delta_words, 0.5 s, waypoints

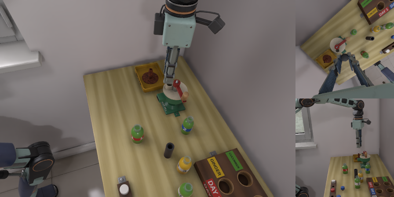R 74 386 387, 0 100 -1, -6 -1 -100, 24. Camera 571, 3 79 61, 100 -4 0

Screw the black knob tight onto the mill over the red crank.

R right 36 down 17 away 26 ccw 42 close 24
